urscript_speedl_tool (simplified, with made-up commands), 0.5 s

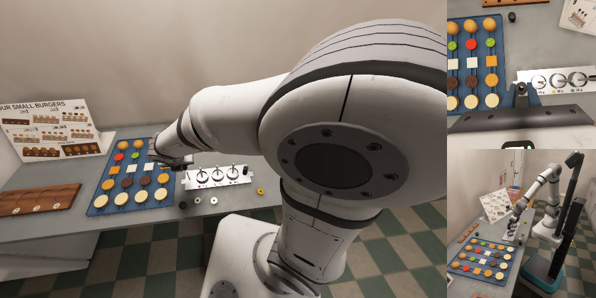R -166 510 332, -5 92 39, 99 0 14, 23. Base. Head 15 52. Camera 684, 0 78 62, 100 0 0

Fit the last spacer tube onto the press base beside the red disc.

speedl(in_tool([-0.009, -0.003, 0.020, 0.00, 0.00, 0.00]), a=5)
rq_move(222)
set_base([0.000, 0.000, 0.000])
set_head([0.00, 0.00])
